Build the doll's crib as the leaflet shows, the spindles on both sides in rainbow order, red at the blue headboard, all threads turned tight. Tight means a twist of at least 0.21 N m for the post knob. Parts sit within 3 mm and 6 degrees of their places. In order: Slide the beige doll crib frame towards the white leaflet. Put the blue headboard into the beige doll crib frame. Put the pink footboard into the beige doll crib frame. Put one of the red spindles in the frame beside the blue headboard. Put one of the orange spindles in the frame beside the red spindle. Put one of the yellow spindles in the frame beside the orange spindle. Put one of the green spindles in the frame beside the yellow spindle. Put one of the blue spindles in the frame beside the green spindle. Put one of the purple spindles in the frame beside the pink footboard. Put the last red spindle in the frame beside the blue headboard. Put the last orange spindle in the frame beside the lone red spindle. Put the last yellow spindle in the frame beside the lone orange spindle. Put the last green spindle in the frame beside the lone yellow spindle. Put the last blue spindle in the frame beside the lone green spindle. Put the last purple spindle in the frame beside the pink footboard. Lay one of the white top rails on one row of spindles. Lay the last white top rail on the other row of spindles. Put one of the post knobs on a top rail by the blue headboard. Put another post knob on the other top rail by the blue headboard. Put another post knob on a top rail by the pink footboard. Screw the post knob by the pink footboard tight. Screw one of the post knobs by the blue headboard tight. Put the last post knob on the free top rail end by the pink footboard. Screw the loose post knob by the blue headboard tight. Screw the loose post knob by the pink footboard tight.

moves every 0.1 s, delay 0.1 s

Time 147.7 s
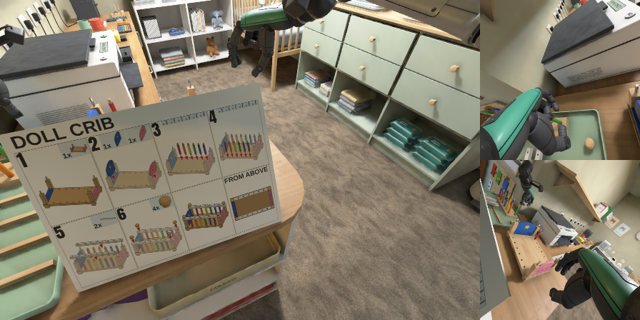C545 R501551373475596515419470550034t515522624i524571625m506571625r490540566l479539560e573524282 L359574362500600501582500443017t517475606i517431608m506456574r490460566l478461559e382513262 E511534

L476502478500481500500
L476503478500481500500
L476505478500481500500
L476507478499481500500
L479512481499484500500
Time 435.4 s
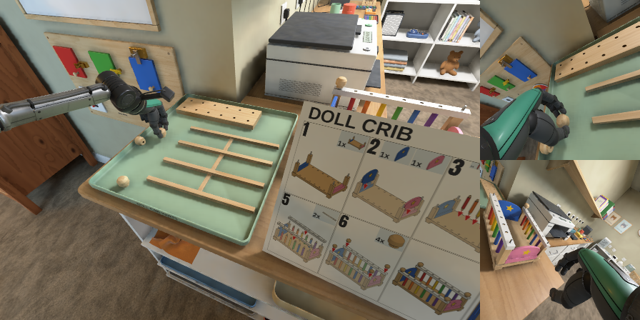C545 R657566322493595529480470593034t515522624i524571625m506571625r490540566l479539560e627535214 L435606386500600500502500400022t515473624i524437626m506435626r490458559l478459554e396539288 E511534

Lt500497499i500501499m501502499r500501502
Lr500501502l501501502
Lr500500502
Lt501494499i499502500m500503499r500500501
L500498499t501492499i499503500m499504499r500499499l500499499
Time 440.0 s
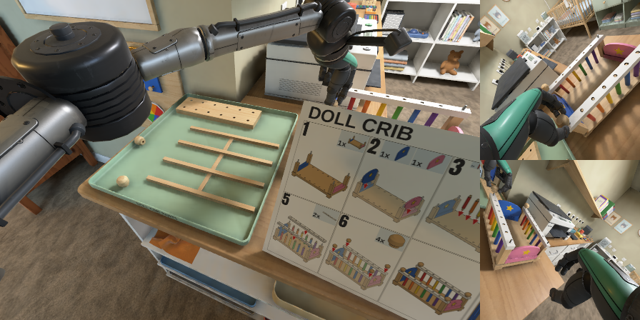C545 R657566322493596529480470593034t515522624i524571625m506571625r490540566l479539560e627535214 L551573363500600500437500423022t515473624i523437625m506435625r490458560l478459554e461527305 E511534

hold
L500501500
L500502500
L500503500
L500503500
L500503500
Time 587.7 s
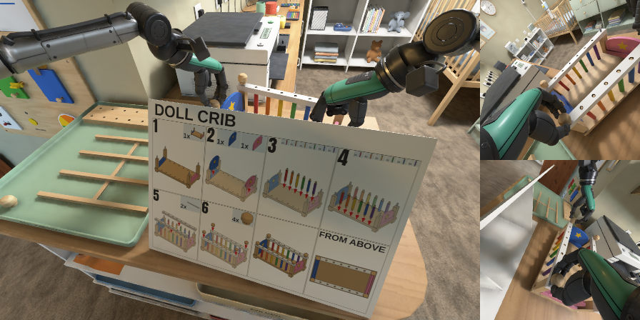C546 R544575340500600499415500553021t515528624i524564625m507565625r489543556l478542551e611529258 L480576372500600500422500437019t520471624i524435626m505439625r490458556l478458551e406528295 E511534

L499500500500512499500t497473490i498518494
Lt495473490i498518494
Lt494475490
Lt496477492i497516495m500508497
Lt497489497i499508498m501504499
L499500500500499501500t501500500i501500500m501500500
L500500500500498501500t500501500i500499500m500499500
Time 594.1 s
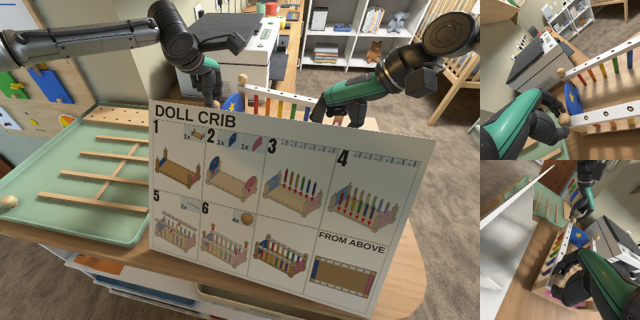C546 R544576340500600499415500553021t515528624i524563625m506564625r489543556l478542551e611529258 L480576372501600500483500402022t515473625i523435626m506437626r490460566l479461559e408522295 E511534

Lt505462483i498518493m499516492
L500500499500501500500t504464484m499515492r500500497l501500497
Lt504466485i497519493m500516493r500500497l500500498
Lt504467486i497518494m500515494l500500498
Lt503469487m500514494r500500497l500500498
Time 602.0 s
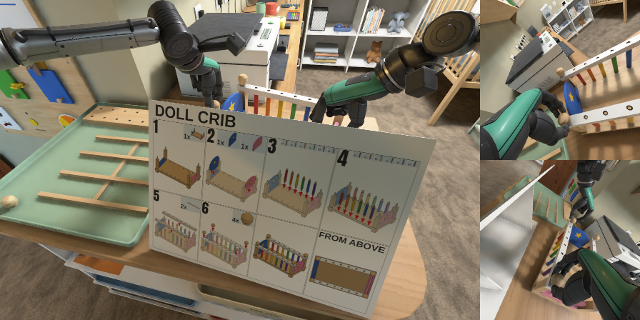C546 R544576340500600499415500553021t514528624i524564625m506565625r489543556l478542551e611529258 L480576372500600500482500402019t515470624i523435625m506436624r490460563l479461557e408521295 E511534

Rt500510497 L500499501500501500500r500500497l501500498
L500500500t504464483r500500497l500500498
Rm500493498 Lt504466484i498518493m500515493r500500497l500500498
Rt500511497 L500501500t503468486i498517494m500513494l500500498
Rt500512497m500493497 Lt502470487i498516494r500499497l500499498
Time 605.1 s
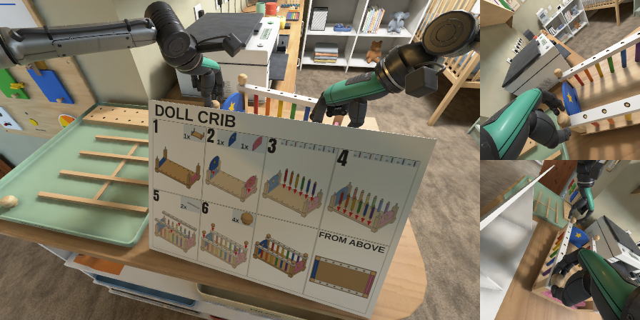C546 R544576340500600499415500553021t515528624i524564625m506564626r489543556l478542551e610529259 L480577372501600500485500401034t516478624i524429626m506429626r490460564l478460558e409520295 E511534

Lr500500502
Ll501500501
Rt501512497m500493497 Lt499499500i500503500m500502500l501501502
Lt499493500i500506500m500506500r500500501
Ri499494498 L500500499500501500500t500489500i500506500
L500500499500502500500t500496500i500506500m500506500
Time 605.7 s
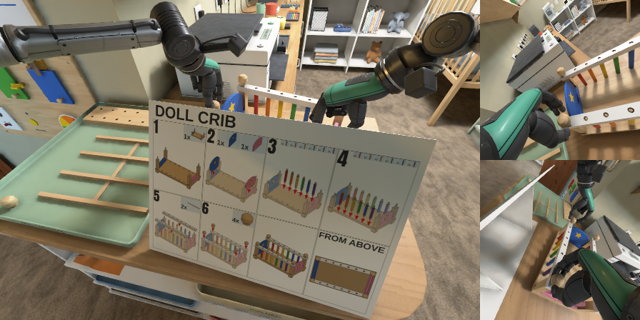C546 R544576340500600499415500553021t515528624i524563625m506564625r489543556l478542551e611529258 L480577372501600500484500401024t515473625i524434626m506434626r490460566l479461560e409520295 E511534

L500500500500502500500m500503500
Rt501513497m500492497 L500500500500502500500t501488496i499507497m500506497r500500499l500500499
Lt503473490i498513495m500512494r500500497l500500497
L500500499500501500500t504464484i497517493m499515492l501500497
L500499500t504464484i497518493m499516492r500500497l501499497
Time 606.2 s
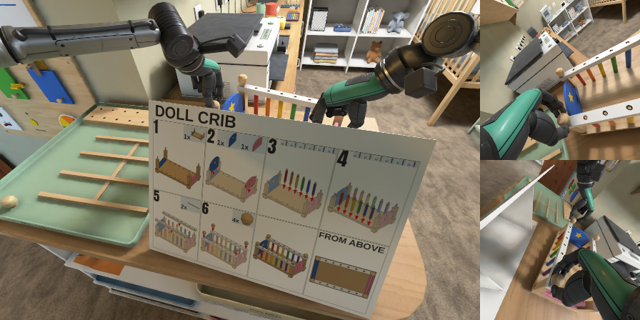C546 R544576340500600499415500553021t515528624i524563625m506564625r489543556l478542551e611529258 L480577372501600500482500402019t515470624i524436625m506437625r490460564l479461557e409520295 E511534

Li497519493r500500497l501499497
Rt500511497m500493497 Lt504466485i497518493r500500497
Lt504467486i497517494m500514494r500500497l500500498
Lt503469487i497516494r500500497l500500498
Lt503471488i497516495m500513495l500500498
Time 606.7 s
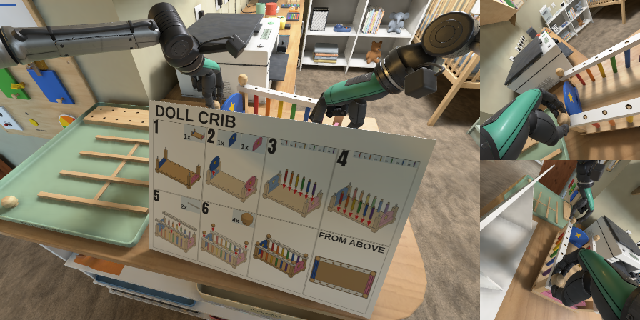C546 R544576340500600499415500553021t515528624i524563625m506564625r489543556l478542551e611529259 L480577372501600500481500402019t515470624i524436625m506437625r490460560l479460554e409520295 E511534

L500499501500507500500t503472489i497515495m500512495r500499498l500499498
L500499501500522500500t502473489i497514495
L499499501500536501500t502474490m500511495r500499498
L499500501501544501500t499474490i498514495r499499499l500499499
L500500501501539500500t496474490i499515495m500509496r499499499
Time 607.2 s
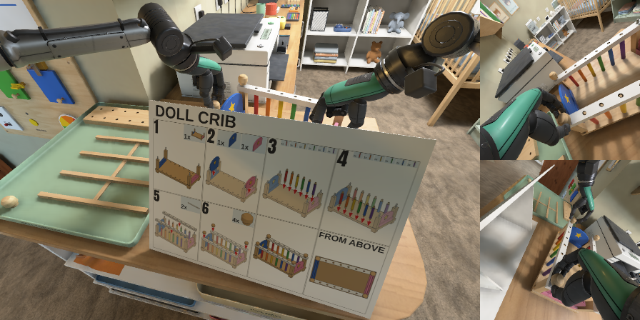C546 R544576340500600499415500553021t514528624i524563625m506564625r489543556l478542551e611529258 L480577372500600499443499418019t521470624i523435625m506439624r490458557l479459551e406524294 E511534

L501500500501523499500t495473489i498517494r499499499
Lt492472489i498518494r500499499
hold
L501499500t490471488
Lt489472488r500499500
Lt491475491i498515495m500506497
Lt495490497i499506498m500503499
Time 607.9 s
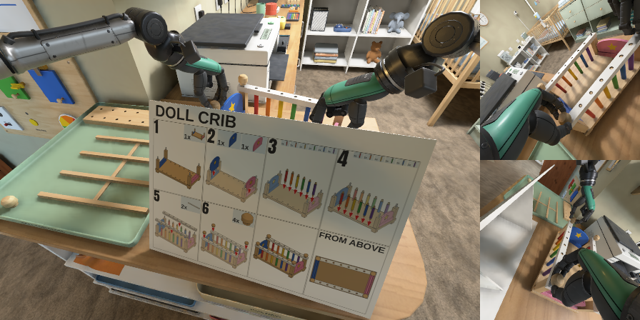C546 R544576340500600499415500553021t514528624i524563625m506564625r489543556l478542551e611529259 L480577373501600500428501430018t523470624i524435626m505440624r490457556l478458551e406527294 E511534

L501499500500500501500t500501500i500499500m500499500r500501500
L501500500500499501500t500501500i500499500
L501500499500499500500t500501500i500498500m500498500
L500500499500499500500t499501500i500497500m500497500
Rt501513497 L500500500500497500500t499503500i500495500m500495500
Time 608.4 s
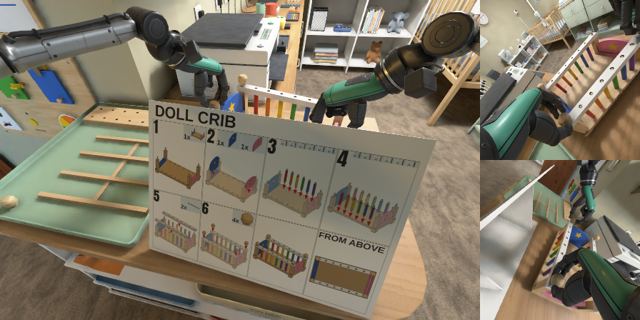C546 R544576340500600499415500553021t514528624i524563625m506564625r489543556l478542551e611529259 L480577373501600500429500429025t523473624i524431626m505437624r490458556l478458551e406527294 E511534

L500500499500485500500t495505500i500497500m501492501r500501502l500501501e499490498
L501499498500469500500t494504500m501494501r500502506l501502505
L501498498500459500500t495502500r500501505l500501504
L502498499500457499500t497500500m501499500l500501503
Rt501511497 L501499499500469499500t498500500r500500502l501502503
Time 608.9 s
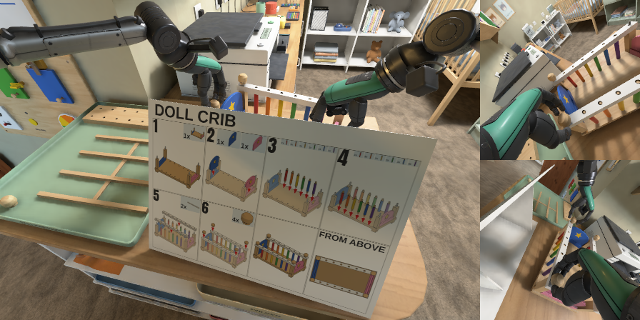C546 R544575340500600499415500553021t515529624i524564625m506565625r489543556l478542551e611529258 L480576372501600500479500402033t516477624i524429626m506430625r490459562l478461556e407520294 E511534

Lr500500502
L500500500500497501500r500500502l500500502
Lr500500502l500500501
Lr500500502l500500501
R500500500501499500500t500507498i499497499m500496498 Lr500500502l500500501
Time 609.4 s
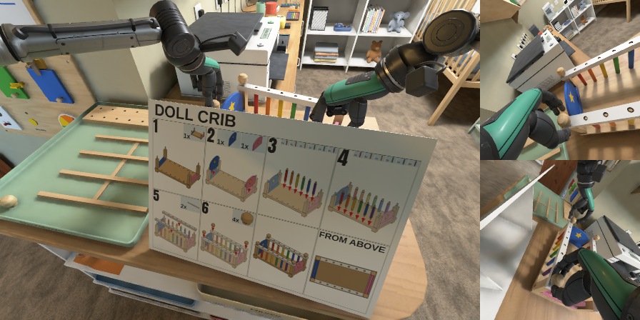C546 R544575340500600499415500553021t515528624i524564625m506565625r489543556l478542551e611529258 L480576372500600500485500401033t515478624i524429626m506430625r490460565l479462558e409520295 E511534

Rt500501500i500499500m500499500 L500499500500501500500l500499501
R500499500500498500500t500499500i500501500m500501500
Rt500499500i500502500m500502500 L500500500500502500500
R500500500500498500500t500498500i500502500m500502500
Rt500498500i500502500m500502500 L500500499500502500500
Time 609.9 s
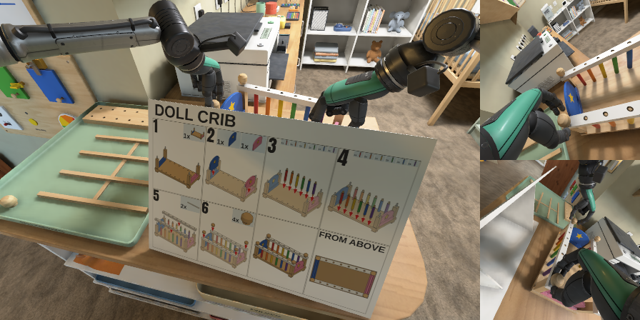C546 R544576340500600500414500551026t515526624i524566625m506567625r489543556l478542551e610529259 L480576372500600500482500402033t515478624i524429626m506430625r490460566l478461559e409520295 E511534

R500499499500493500500t500496500i500503500m500504500 L500499499500508500500
R500499499500480500500t500497500i500504500r500498502l500499501 L500499499500525500500e492503496
R500500500500468501500r500498506l500500503 L499500501500540501500
R499500501500462501500r500500505l500499503 L498501501501546501500
R499500500500467501500r500500503l501498506 L498501501501547500500
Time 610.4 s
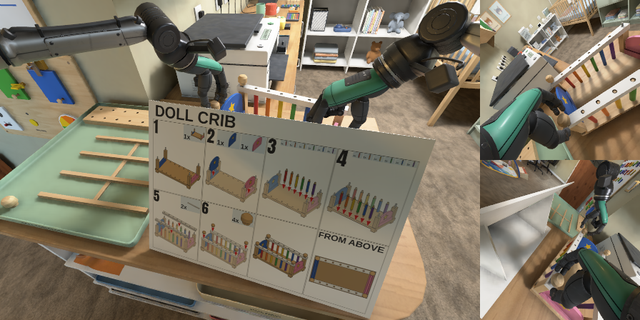C546 R544576340499600500400499509033t515523624i524570625m506571625r490541561l478541554e605533265 L480577372499600500434499425033t515478624i524429626m506430625r490460566l478461559e406524294 E511534

R499499500500480500500r500500502 L499500501500548500500
Rr500500502 L500500500500548500500
Rr500500502l500500502 L502501499500548500500
Rr500500502 L501501499500548500500e539509519
Rr500500502 L501501499500549501500
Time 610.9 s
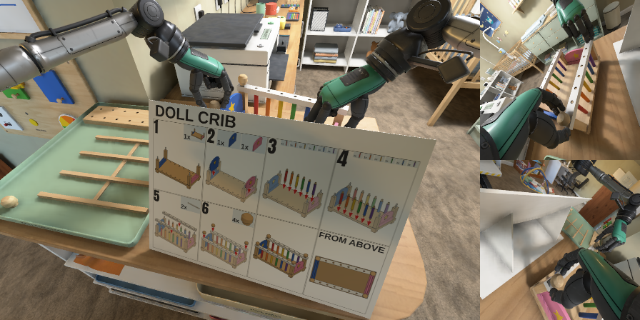C546 R544575340500600500400500498033t515522624i524570625m506571625r490541564l478539559e601534268 L480576372501600500400501499033t515478624i524429626m506430625r490460566l478461559e416532301 E511534

L501500499501542501500
Rr500500501l501500500 L502500498500525500500
Rr500499501
hold
hold
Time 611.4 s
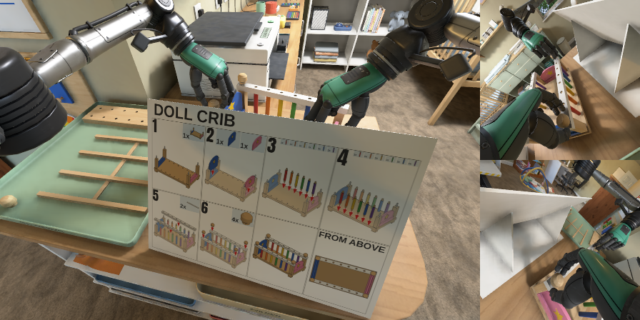C546 R544575340500600500400500498033t515522624i524570625m506571625r490540566l479539559e601534268 L481576372501600500404501529033t515478624i524429626m506430625r490460566l478461559e431532305 E511534

hold
hold
R501500500
R501500500 L499499501
hold
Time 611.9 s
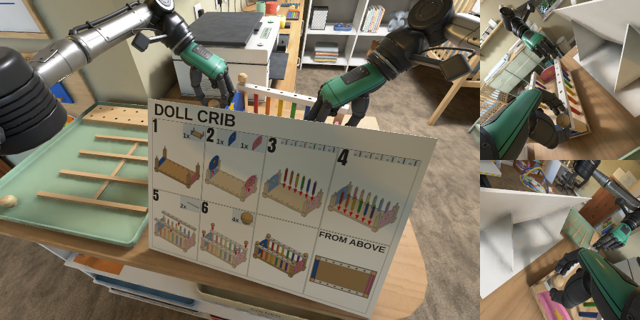C546 R544575340500600500400500499033t515522624i524570625m506571625r490540566l479539559e601534268 L480576372501600500404501529033t515478624i524429626m506430625r490460566l478461559e431532305 E511534

hold
hold
Rt500504500i500495500m500495500 Lt500496500i500505500m500504500
Rt500505500 L500500499i500506500
Ri500495500m500495500 Lt500496500i500506500m500504500
Rt500504500i500496500m500496500 Lt499496500i500504500m500504500
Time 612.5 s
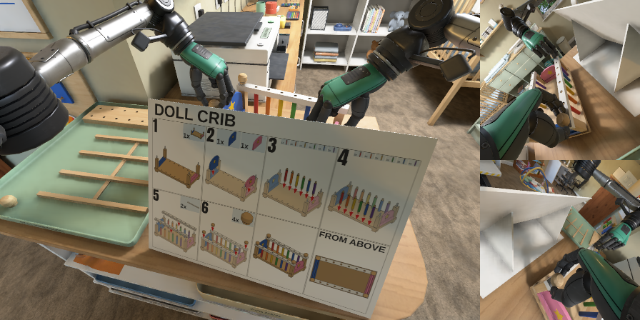C546 R544575340500600500400500499025t515527624i524566626m506566626r490540566l479539559e601534268 L480576372501600500404501529025t516474624i524434626m506433625r490460566l478461559e431532305 E511534

Rt500501500i500499500m500499500
Rt501510498i499495499m500495498r500500499l500500499 Lt500497499i499503499m500501499
Rt502521493i498490496m499490495r500500497l500500497 Lt501485495i498509497m499507497r500500498l500500498
Rt503524492i498488496m499488495l501500497 Lt503474491i498514495m499512495r500500497l501500497
Rt502521493i498489497m499489496r500500497 Lr500500497
Rm500488496r500500497l501501498 Li498514496r500500497l501499497
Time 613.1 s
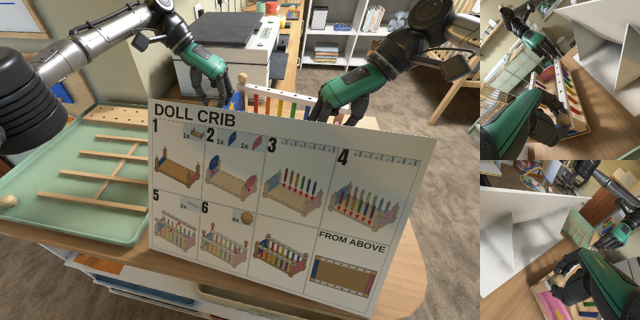C546 R545575340500600500400500498020t515529624i524564625m506564625r490540562l479539556e601534268 L480576372501600500404501529020t515471624i525437625m506436624r490460563l479461556e431532305 E511534

Rt502519494m500489496l501500498 Lt502478492i497513496r500500497
Rt502517495i499490497m500490496r500500497l500500498 Lt502480493i497512496m500510496r500500497l500500498
Rt501515496i499492498m500492497l500500498 Lt502482494i498511496m500509497r500500497l500500498
Rt501513496i499493498m500493497r500501497l500500498 L500499499t501484495i499510497m500508497l500500498
R500500499500499500500t501512497l500501498 L499499497500499500500t501485496m500507498r500499497l500499498
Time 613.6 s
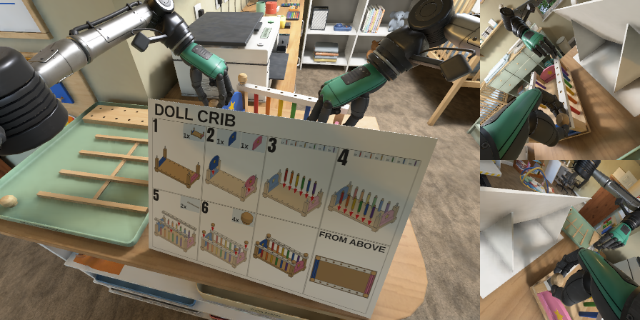C546 R544575340500600500400500499021t515529624i524564626m506564625r490540559l479540553e601534268 L480576372501600500404501529020t515471624i524437625m506436625r490460559l479460553e431532305 E511534

R501500497t501511497i499494498m500494498r500501498 L499499495500498500500i498509498
R501500496500498500500r500501499l500501499e501497499 L498499491500498500500t502486497i498508498l500499499
R501499494500497500500t501510497r500501499l500501499 L497499488500498500500t502487497i498507498m500506498r499499499l500499499
R501499493500496500500t501511497r500501499 L497499485500497500500t503488497i499506498m500505498
R501500492500496500500m500493497r500501499 L497500484500496500500t502490497r499499499
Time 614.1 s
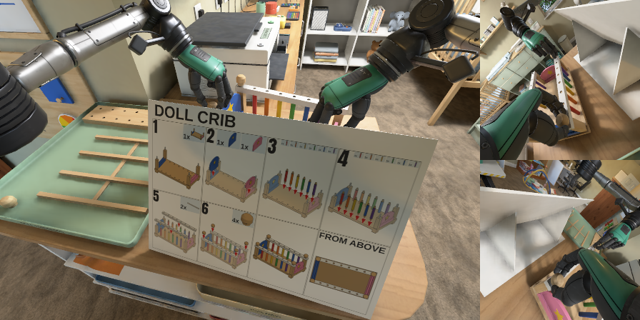C546 R545576338500600500400500495021t514528624i524563625m506565626r490542556l478541551e602533267 L480576368501600500403501525020t514472624i524437626m506435625r490458556l478459551e422533303 E511534

R501500491500496500500t502513496i498494498m500492497r500502499 L497500482500496500500t502491497i499505498m500504498r500499499
R501500490500496500500 L497499481499496500500t502491498
R501499490499495500500t503514496i499493498 L497499480499496500500t503488497i499505498m500505498e477497489
R501499490499495500500t503516496i499492498m500491497 L497499480499496500500t504482495i499508498m500507497
R501500491500495500500 L497499479500496499500t504481494m500508497
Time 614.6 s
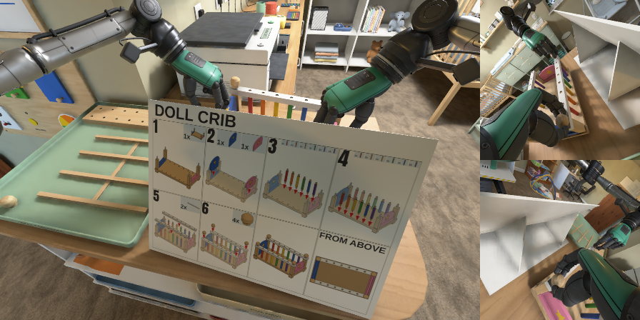C546 R545576335500600500401500487020t514529624i524563625m506565625r490543556l478541551e603534266 L478576360500600500401500517020t514472624i524438625m506436625r490457556l478458551e411532297 E511534

R501500491500496500500 L497499480500496499500t504480494i499509497
R501500491500496500500 L497499481499496500500t504481494
R500500491499496500500t503514496i499494498 L498499483499497500500
R500500493499496500500m500492497 L498499485499497500500t504482495i498508498
R500500494500497500500t503513497 L499499488
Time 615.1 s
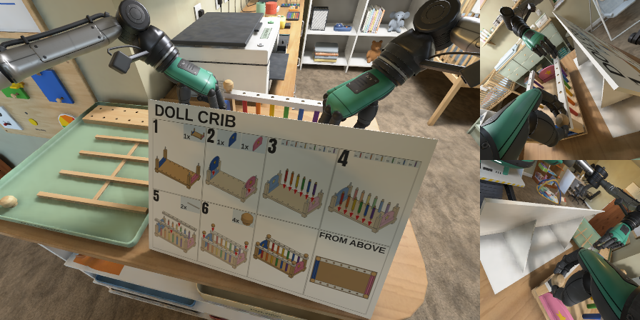C546 R546576332500600500402500480020t514529624i524563625m506565626r490543556l478541551e604534266 L476576352500600500400500510020t515472624i524438625m506436624r490457556l478458551e402532292 E511534

R500500494500497500500t503512497 L499499490500498500500
L499499493t503484496i499507498m500507498
Ri499495499 L499499495500499500500t503485496m500506498
R500500497 Lt503486496i499506498
L500500497t503487497
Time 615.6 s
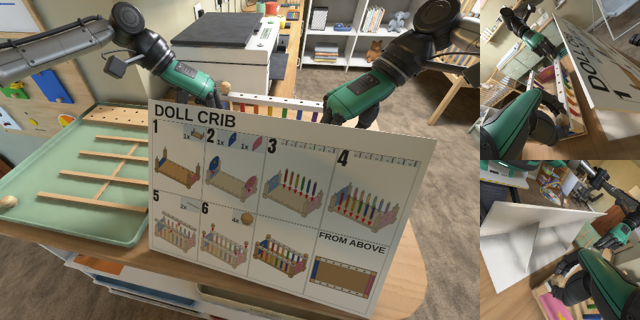C546 R546576331500600500402500479021t514528624i524563625m506565625r490543556l478541551e604534265 L476576350500600500400500508020t515472624i524438625m506435625r490457556l478458551e400532291 E511534

Lt503488497m500506498
hold
Rt504511497m500493497 Li499505498
hold
Rt503509498i499496499m500494498 Lt503490498i499505499m500505499
Rt501504499i500498499m500498499 Lt501496499i500502499m500502499
Rt499500500i500501500m500501500 L500499498t500501500i500500501m500500499
Rt500499500m500501500 Lt500501500i500499500m500499500
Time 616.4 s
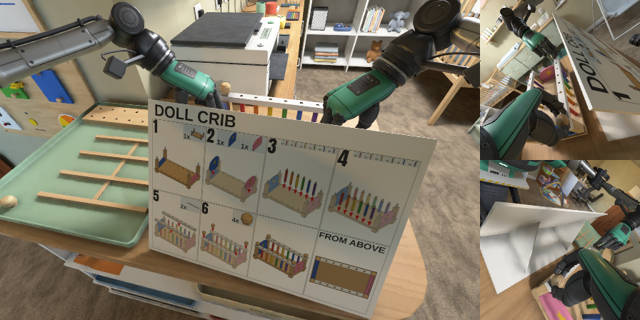C546 R546576331500600500402500478023t513526624i524563625m506565625r490543556l478541551e604534265 L476576349500600500400500509022t515472624i524438626m505433625r490457556l478458551e400532291 E511534

R499499498t501500500i500503500m500502500 Lt500502500i500497500m500499500
Rt500499500i500503500m500503500 Lt500503500i500497500m500498500
Rt500496500i500506500m500505500 Lt500505500i500495500m500496500r500500501
Rt500492500i500509500m500507500r500499502l501498503 Lt500505500i500493500m500495500r500503503l500501501
Rt501492500r500498506l501498505 Li500494500m501496500r500502506l501502505
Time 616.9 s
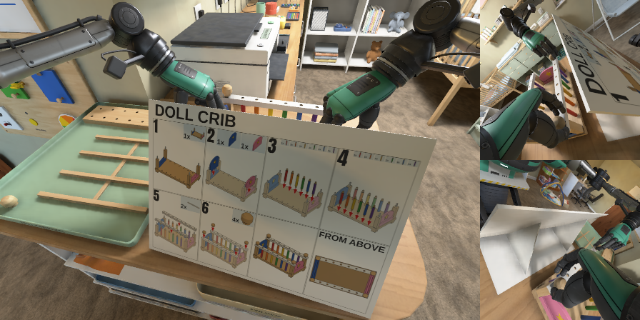C546 R545576331500600500402500478037t514520624i524572625m506572625r490542557l479540553e604534266 L476576349500600500400500508034t514478624i524430625m506428625r490459558l478459552e400532291 E511534

Rt501497500r500498504l500499504 Lm501499500r500501504l500501504
Rt501501500r500499506l500500502 Lt501500500r500500503l500501503
Rr500499505l500500502 Lr500500502l500500502
Lr500500502
Rl500500502 Lr500500502l501500502
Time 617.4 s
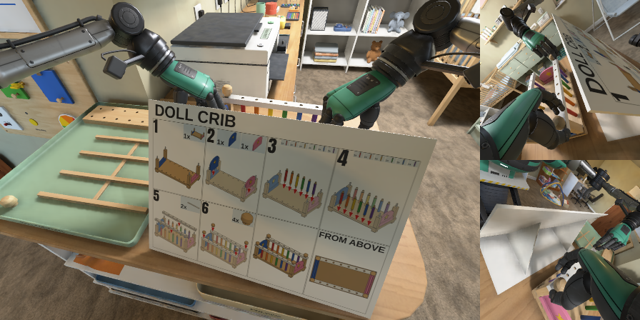C546 R545576331500600500402500478040t515520624i524574625m506574625r490540565l478539557e604534266 L476576349500600500400500508035t515478624i524428625m506428625r490460563l478460557e400532291 E511534

R500499500r500500501l500500502 L500498500m500499500r500500502
R500489500 L500489500r500500502l500500502
R501478500 L499478500r500500502l500500502
R511474504500504501500l501500501e502488497 L486472497500499500500e492489493
R525479509500509502500 L469474493500497500500
R537487515500513503500 L453483490500495500500
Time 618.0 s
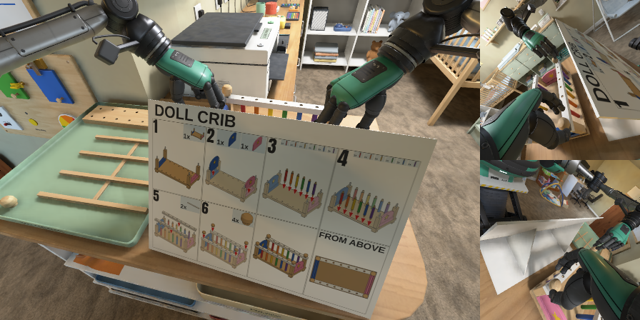C546 R550567333498600500401498484040t515520624i524574625m506574625r490540566l479539559e605530265 L470567348500600500400500507036t515478624i524428626m506427625r490460566l478461559e397529288 E511534

R543495517500516504500 L447493489500495500500
R546501518500517504500 L443502489499495500500
R547502518501517504500e509501490 L443507489499495500500
R547501519501517503500 L443511488499495500500
R546500518501517503500 L444513488499495501500
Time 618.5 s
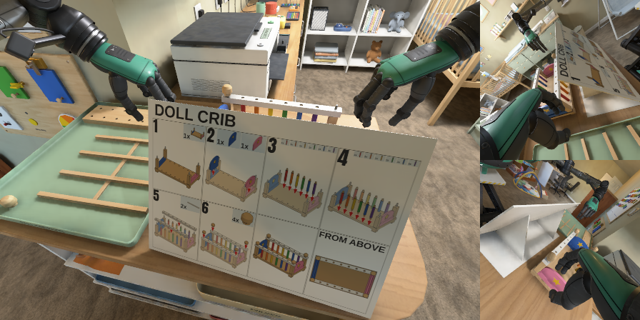C546 R572566342491600502401491512040t515520624i524574625m506574625r490540566l479539560e609531260 L443567343501600500400501498036t515478624i524428625m506427625r490460566l478461559e383532272 E511534

R544501517500516503500 L444514488500495501500
R542501517501515503500 L444514489500495501500
R536501515501513503500 L444513489500494500500
R529501511501511502500 L444513489499494500500
R520500508500507501500 L443513488499495500500
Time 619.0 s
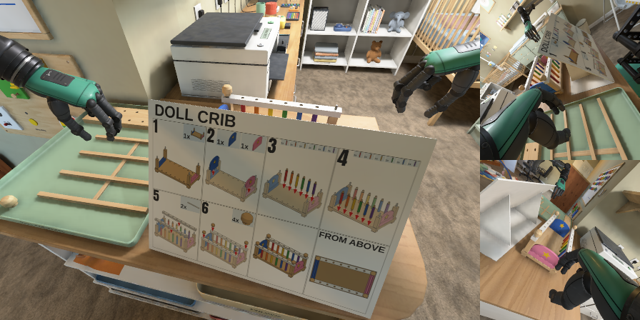C546 R590567349486599505407486534040t515520624i524574625m506574625r490540566l479539560e608533261 L418574338501600500401501489036t515478624i524428625m506427625r490460566l478461559e376534257 E511534

R513500505500505500500 L443514488499495501500
R506499503 L444514488500495501500
R503500501 L445514488500495501500
L445513488500495501500
R500500500500500500500 L444513488500495501500
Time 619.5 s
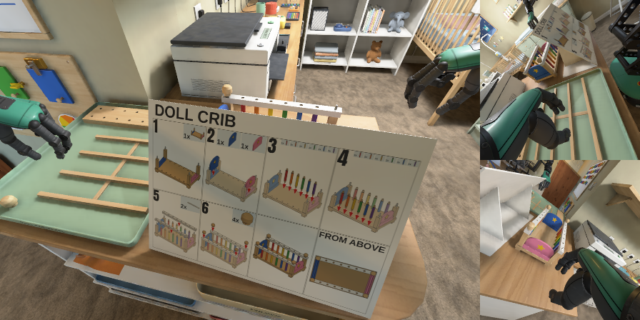C546 R595567352486599506409485540040t515520624i524574625m506574625r490540566l479539560e607533263 L390581332501600500402501480036t515478624i524428625m506427625r490460566l478461559e374535249 E511534

L444513488500495501500
L445514488500495501500
L448518489499495500500
L453523490499495501500
L468528493
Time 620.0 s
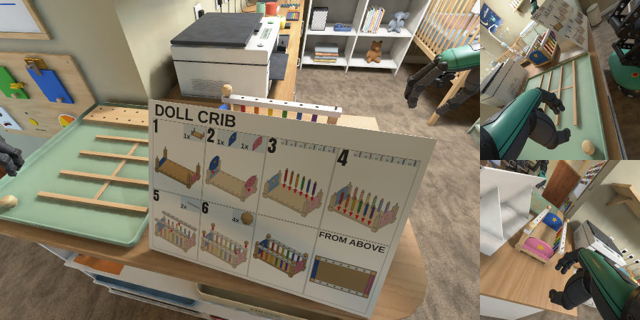C546 R595567352486599506410485540040t515520624i524574625m506574625r490540566l479539560e607533263 L363588326501600500404501471036t515478624i524428625m506427625r490460566l478461559e374535251 E511534

L484530497
L495525499
L499517500
L500509500
hold
